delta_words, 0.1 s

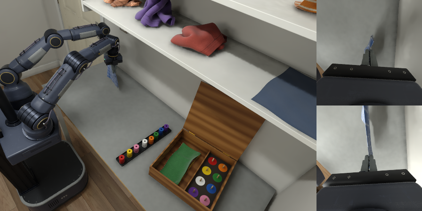R -220 849 1156, 0 100 1, 89 0 46, 2. L -298 849 1306, 0 100 -1, 88 0 48, 2. Base. Camera 1835, 7 70 71, 99 -10 0

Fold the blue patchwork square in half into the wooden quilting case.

R left 23 up 15 near 1 cw 5 open 1 L left 10 up 16 away 5 cw 5 open 1 B500500500
